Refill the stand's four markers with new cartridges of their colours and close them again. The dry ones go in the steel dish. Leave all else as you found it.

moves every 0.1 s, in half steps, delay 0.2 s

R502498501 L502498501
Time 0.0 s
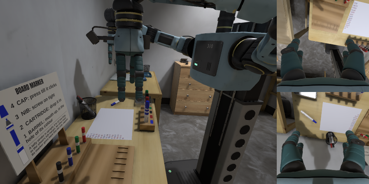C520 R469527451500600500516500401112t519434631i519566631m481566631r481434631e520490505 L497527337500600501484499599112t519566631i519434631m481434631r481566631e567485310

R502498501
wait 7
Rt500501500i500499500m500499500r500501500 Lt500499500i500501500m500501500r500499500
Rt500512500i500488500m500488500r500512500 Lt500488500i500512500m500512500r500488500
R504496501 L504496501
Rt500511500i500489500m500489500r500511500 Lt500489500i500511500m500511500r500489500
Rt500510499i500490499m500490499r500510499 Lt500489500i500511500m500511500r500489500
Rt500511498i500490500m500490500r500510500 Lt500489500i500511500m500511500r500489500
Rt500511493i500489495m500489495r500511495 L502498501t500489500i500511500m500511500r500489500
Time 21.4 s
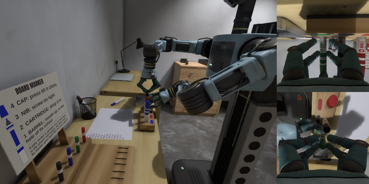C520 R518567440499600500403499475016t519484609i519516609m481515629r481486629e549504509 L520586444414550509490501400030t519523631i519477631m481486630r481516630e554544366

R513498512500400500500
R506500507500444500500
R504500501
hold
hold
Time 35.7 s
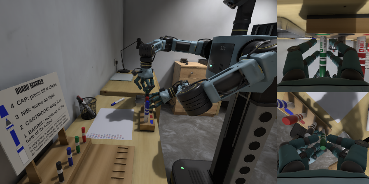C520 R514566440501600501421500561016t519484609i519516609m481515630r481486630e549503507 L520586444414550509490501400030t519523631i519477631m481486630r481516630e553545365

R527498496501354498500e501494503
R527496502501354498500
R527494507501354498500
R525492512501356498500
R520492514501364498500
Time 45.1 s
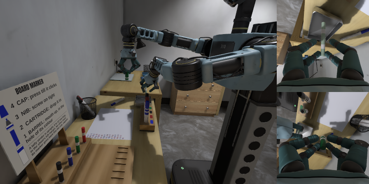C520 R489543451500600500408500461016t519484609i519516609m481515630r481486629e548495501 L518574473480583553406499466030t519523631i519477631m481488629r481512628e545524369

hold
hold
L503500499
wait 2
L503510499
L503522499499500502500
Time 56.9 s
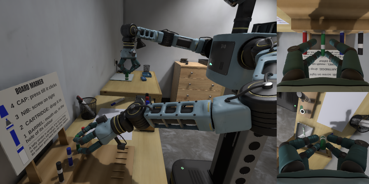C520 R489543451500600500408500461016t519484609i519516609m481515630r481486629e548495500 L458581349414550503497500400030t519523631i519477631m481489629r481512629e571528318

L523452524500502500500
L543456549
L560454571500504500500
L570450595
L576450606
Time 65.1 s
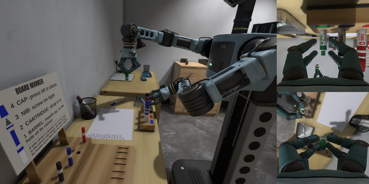C520 R489543451500600500408500461016t519484609i519516609m481515630r481486629e548495500 L520582444414550509490500401030t519523631i519477631m481477631r481523631e555545365

R562518480500470500500 L504524501
R583526475500462500500
R597532472501456498500e510506539 L503506499
R606538471501452498500 L501502498
R606540471499452497500
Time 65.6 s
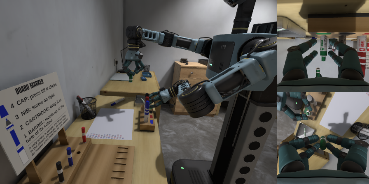C520 R499547448499600500416499445016t519484609i519516609m481515630r481486629e549496507 L521586444414550508491501400030t519523631i519477631m481478631r481523631e556547366

R596540476499454497500
R582536479499458497500
R558530484501466498500
R539526490501472498500
R521528496501480498500
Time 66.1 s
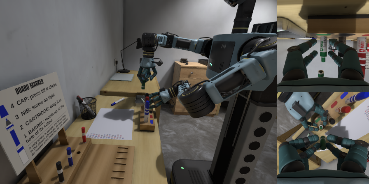C520 R518554443499600500438499422016t519484609i519516609m481515630r481486629e551499512 L520586444414550508491501400030t519523631i519477631m481478631r481523631e556547365

R512530498
R504530500
R502524501498498499500
R502516501
hold
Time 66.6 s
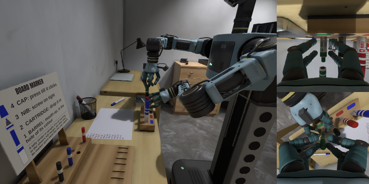C520 R522560442500600500447500415016t519484609i519516609m481515630r481486629e551501513 L520586444414550508491501400030t519523631i519477631m481478631r481523631e556547365

R503502499
hold
hold
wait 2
R503500499502500501500
R501506496503500503500
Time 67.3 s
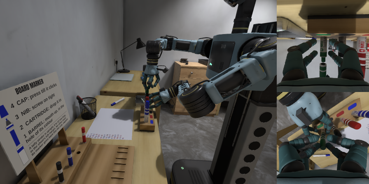C520 R522562442500600499447500415016t519484609i519516609m481515630r481486629e551502513 L520586444414550508491501400030t519523631i519477631m481478631r481523631e556547365

R500510496505500504500
R500512496
R501510498
R503510499
R503510499
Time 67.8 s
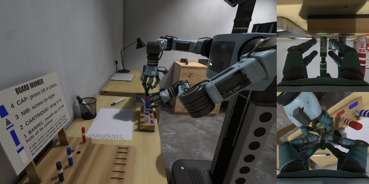C520 R521564442499600502447501415016t519484609i519516609m481515630r481486629e550502512 L520586444414550508491501400030t519523631i519477631m481478631r481523631e556547365

R503512499
R503512499
R503512499
R502508501
hold
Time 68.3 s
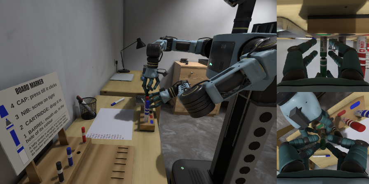C520 R522566442499600502447501415016t519484609i519516609m481515630r481486629e550503512 L520586444414550508491501400030t519523631i519477631m481478631r481523631e556547365

hold
hold
Lm500506500r500494500
Lm500515496r500486497
Lm500516495r500484495
Lm500516494r500484494
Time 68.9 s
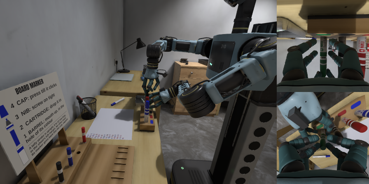C520 R522567442499600502447501415016t519484609i519516609m481515630r481486629e550504512 L520586444414550508491501400030t519523631i519477631m481478631r481522631e556547365

Lm500515493r500485494
Lr500485494
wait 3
R497502492500546500500
R490502487500592500500
R483502483500630500500
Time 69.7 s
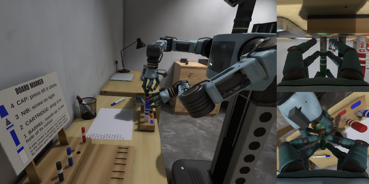C520 R522567442499600502447501415016t519484609i519516609m481515630r481486629e550504511 L520586444414550508491501400030t519523631i519477631m481486629r481517630e556547365

R480500486500642500500e493496475
R478500491498646499500 Le497498501
R475500497498648499500
R475500503500648500500
R477502508500646500500
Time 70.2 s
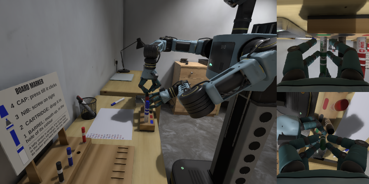C520 R518567439500600502402501478016t519484609i519516609m481515630r481486629e549503508 L520586444414550508491501400030t519523631i519477631m481487629r481517630e556547365

R480502512500646500500
R483500517500646500500
R486500520500646500500
R491500522500646500500
R497502525500646500500
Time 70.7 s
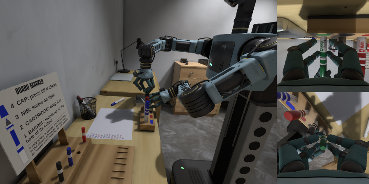C520 R513567441503600501440501580016t519484609i519516609m481515630r481486629e549503508 L520586444414550508491501400030t519523631i519477631m481487629r481517630e555547365

R501500524500646500500
R506500524500646500500
R512500524502648501500
R517502522501648498500
R521502517501648498500
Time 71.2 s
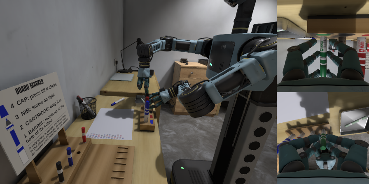C520 R512567446502600498537501593016t519484609i519516609m481515630r481486629e551503513 L520586444414550508491501400030t519523631i519477631m481487629r481517630e556547365

R523500513501646498500e510490519
R525500508501646498500e507488514
R527500502501646498500e505488509
R527500496501646498500e504490506
R527500491501646498500
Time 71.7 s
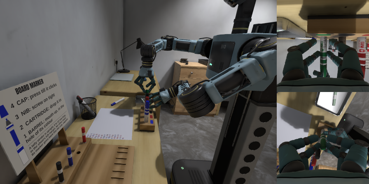C520 R516567450500600497597501525016t519484609i519516609m481515630r481486629e553501517 L520586444414550508491501400030t519523631i519477631m481487629r481517630e556547365

R524500488501646498500
R522502483501648498500
R519502480501648498500
R514500475501646498500
R510500476501638498500
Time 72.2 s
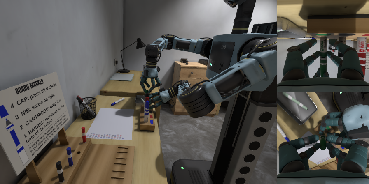C520 R521567448498600499563500422016t519484609i519516609m481515630r481486629e553500517 L520586444414550508491501400030t519523631i519477631m481487629r481517630e555547365

R505500483501600498500
R502500490500556500500
hold
hold
hold
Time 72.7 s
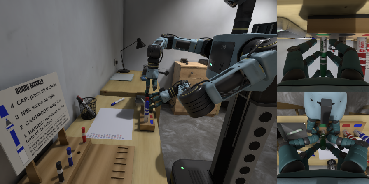C520 R522567444498600501494501400016t519484609i519516609m481515630r481486629e551499514 L520586444414550508491501400030t519523631i519477631m481487629r481517630e555547366

hold
Rm500509500r500491500
Rm500508499r500493498
Rm500507498
R503500499m500507500r500492500
Rm500503501r500496502
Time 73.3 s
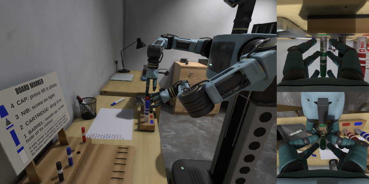C520 R522567444498600501493501400016t519484609i519516609m481521629r481480628e551499514 L520586444414550508491500400030t519523631i519477631m481487629r481517630e555547365

Rm500501502r500498503
Rm500499502
hold
hold
R501498507498454499500
R499496514499408497500e506498513
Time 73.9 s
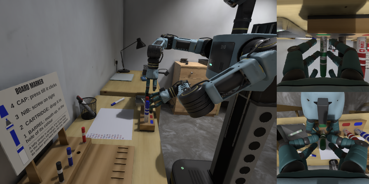C520 R522568444498600501493501400016t519484609i519516609m481523631r481477631e551499514 L520586444414550508491500400030t519523631i519477631m481487629r481517630e555547366

R496496520499372497500
R492496520501358498500
R489496517501356498500
R483496515503354499500
R480496512502354501500
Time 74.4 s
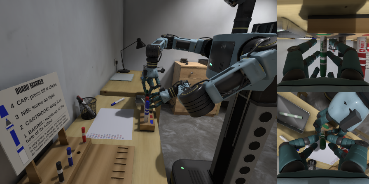C520 R521567447500600499558500419016t519484609i519516609m481523631r481477631e552499516 L520586444414550508491500400030t519523631i519477631m481487629r481517630e556547366

R478498506501352503500
R478498502499354502500
R480498496499354502500
R480500492499354502500e494502487
R483500489499352502500e492498482
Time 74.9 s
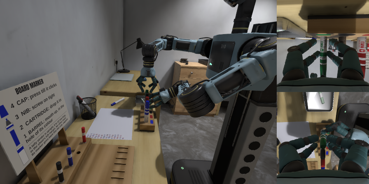C520 R516567449501600500598499518016t519484609i519516609m481523631r481477631e552502516 L520586444414550508491500400030t519523631i519477631m481487629r481517630e556547366

R484500485499354502500e491500479
R488498482499354502500
R492498477499354502500
R496498477499354502500
R501498477499354502500
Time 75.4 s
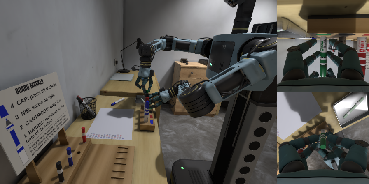C520 R513567447501600500544500590016t519484609i519516609m481523631r481477631e551502513 L520586444414550508491500400030t519523631i519477631m481487629r481517630e555547366

R505498476499354502500
R510498476499354502500
R515500478499352502500
R520500482499354502500
R522500487500354500500
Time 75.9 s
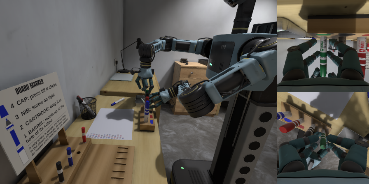C520 R514567441500600500437500578016t519484609i519516609m481523631r481477631e549503509 L520586444414550508491500400030t519523631i519477631m481487629r481517630e555547366

R523498492500354500500e500500500
R525498497500354500500e502494505
R525498501498354499500
R526498506498354499500
R522500509500354500500
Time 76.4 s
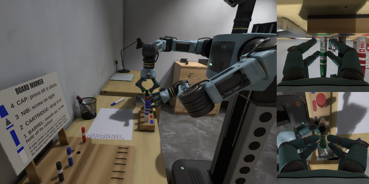C520 R518567440500600500401500485016t519484609i519516609m481523631r481477631e549503509 L520586444414550508491501400030t519523631i519477631m481487629r481517630e555547366

R519500512500362500500
R513500510500400500500
R509498506500444500500
hold
hold
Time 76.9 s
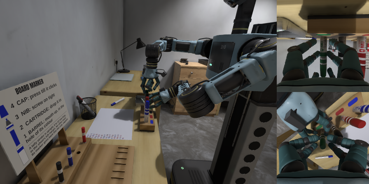C520 R521567442500600500445500417016t519484609i519516609m481523631r481477631e550504512 L520586444414550508491500400030t519523631i519477631m481487629r481517630e555547365

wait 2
Rm500491501r500508501
R502500501m500484495r500516495
Rm500484495r500516495
Rm500484494r500516494
Rm500485493r500515493
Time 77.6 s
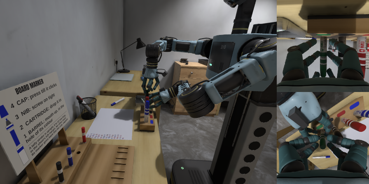C520 R521567442500600500447500416016t519484609i519516609m481517631r481483631e550504512 L520586444414550508491500400030t519523631i519477631m481487629r481517630e555547365

hold
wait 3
R497498492500546500500
R490498487500592500500
R484498485500630500500
R481498488500642500500
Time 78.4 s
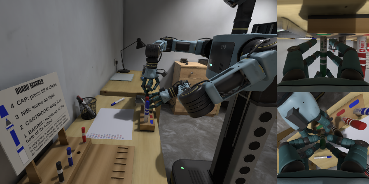C520 R521567441500600500431500427016t519484609i519516609m481514630r481486629e550504511 L520586444414550508491500400030t519523631i519477631m481487629r481517630e555547366

R480498492500644500500e494492483
R479498498500646500500
R478498502502646501500
R480500507502646501500
R480500512502646501500
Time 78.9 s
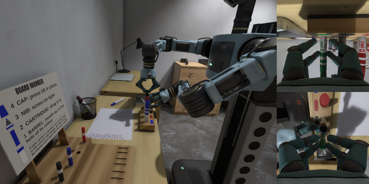C520 R516567440500600500402500520016t519484609i519516609m481514630r481486629e549503508 L520586444414550508491500400030t519523631i519477631m481487629r481517630e555547366

R485498516499646502500
R488498519499646502500
R492498520499646502500
R497498523502646501500
R502498522502646501500
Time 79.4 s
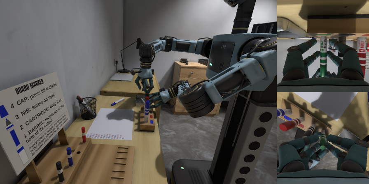C520 R513567443500600500457500591016t519484609i519516609m481514630r481486629e549503509 L520586444414550508491500400030t519523631i519477631m481487629r481517630e555547365

R506498524501646498500e508492518
R511498522500646500500
R516498519500646500500
R519498516501648498500
R523498511501648498500
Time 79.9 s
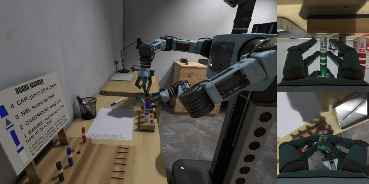C520 R513567448500600500564500577016t519484609i519516609m481514630r481486629e551502514 L520586444414550508491500400030t519523631i519477631m481487629r481517630e555547365

R525498508501648498500
R525498501501646498500
R525498497501646498500
R525500493500646500500e500492500
R524500488500646500500e498490495
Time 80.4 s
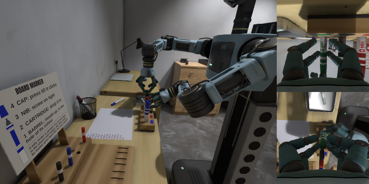C520 R518567449500600500599500484016t519484609i519516609m481514630r481486629e552501517 L520586444414550508491500400030t519523631i519477631m481487629r481517630e555547365

R521498485500646500500e497490492
R518498481501646498500e494494487
R513498479501646498500e493496484
R507498477500638500500e493492480
R505498483500600500500e494498487
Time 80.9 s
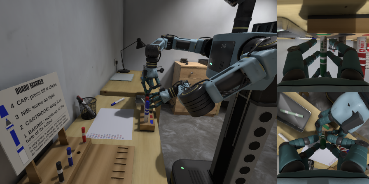C520 R522567446501600500537500407016t519484609i519516609m481514630r481486629e552500515 L520586444414550508491500400030t519523631i519477631m481487629r481517630e556546366

R502498490500556500500e497500492
hold
hold
R503498499
hold
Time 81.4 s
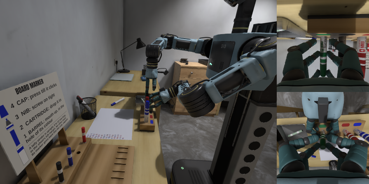C520 R522567444501600500493500400016t519484609i519516609m481514630r481486629e551499513 L520586444414550508491500400030t519523631i519477631m481487629r481517630e556546366

Rm500509499r500491499
Rm500507498r500493498
hold
Rm500508500r500492500
Rm500504502r500496502
Rm500502503r500499503
Rm500499502
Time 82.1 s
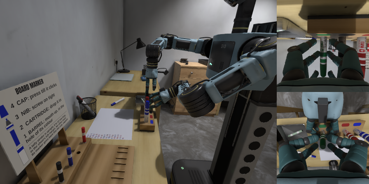C520 R522567444501600500493500400016t519484609i519516609m481523628r481477628e551499514 L520586444414550508491500400030t519523631i519477631m481487629r481517630e556546366

hold
Rr500501501
hold
hold
R501500507499456502500
R500500515499410502500
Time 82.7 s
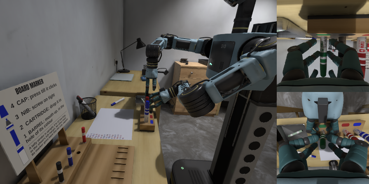C520 R522567444501600500493500400016t519484609i519516609m481523631r481477631e551499514 L520586444414550508491500400030t519523631i519477631m481487629r481517630e556546366

R496500520499374502500
R492500520499362502500
R489500517501358503500
R486500514501356503500
R483498510502356501500
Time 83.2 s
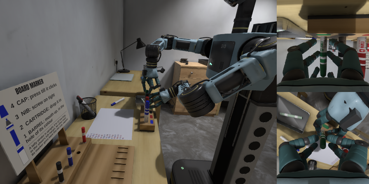C520 R521567448500600499565500424016t519484609i519516609m481523631r481477631e552501517 L520586444414550508491500400030t519523631i519477631m481487629r481517630e556546366

R480498507502356501500e499502497
R480498503500358500500e497500492
R481500499499364502500e496498490
R486498497499402502500e497500492
hold
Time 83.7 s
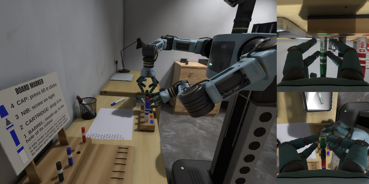C520 R517567449500600500600500505016t519484609i519516609m481523631r481477631e552501516 L520586444414550508491500400030t519523631i519477631m481487629r481517630e556547366

hold
hold
R503500499500498500500
hold
hold
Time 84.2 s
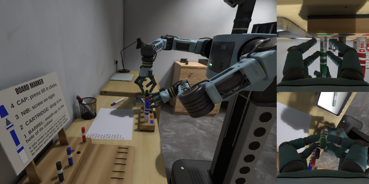C520 R516567449500600500593500537016t519484609i519516609m481523631r481477631e552501516 L520586444414550508491500400030t519523631i519477631m481487629r481517630e555547366

hold
Rm500492501r500509500
R502498501m500484495r500516495
Rm500484495r500516495
Rm500484494r500516494
Rm500485493r500515493
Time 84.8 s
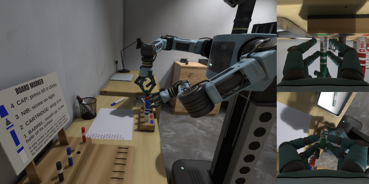C520 R516567449500600500593500538016t519484609i519516609m481515630r481485630e552501516 L520586444414550508491500400030t519523631i519477631m481487629r481517630e555547366

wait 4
R508498501500544500500
R516498502500588500500
R522498500500624500500
R525498497500636500500
R523498492500640500500
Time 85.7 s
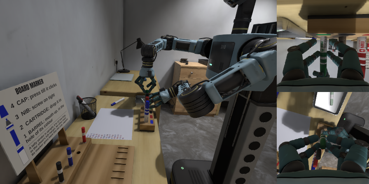C520 R516567449500600500598500520016t519484609i519516609m481514629r481486630e552501516 L520586444414550508491500400030t519523631i519477631m481487629r481517630e555547366

R522498489498636499500
R517498490498614499500
R513498490498588499500
R510498491500568500500
R507498492500558500500
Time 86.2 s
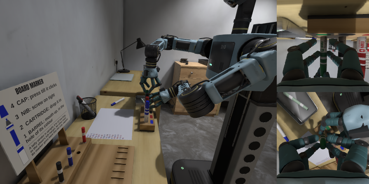C520 R520567448499600500574501433016t519484609i519516609m481514629r481486630e553501517 L520586444414550508491500400030t519523631i519477631m481487629r481517630e555547365

R506498491500556500500
R506498491500556500500e497494492
R504498491500556500500e497494492
R504498491500554500500e497494492
R504498491500544500500e497498492
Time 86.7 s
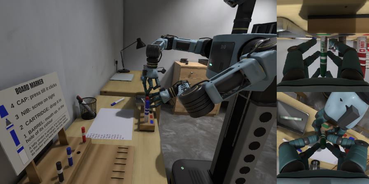C520 R522567446499600500534501406016t519484609i519516609m481515629r481486630e552500515 L521586444414550509490500400030t519523631i519477631m481488628r481518631e555547365

R505498493500532500500e498498495 L501500498500500500500
R504498495500524500500
R503498497500520500500
R501498496499518502500
R501500496499518502500
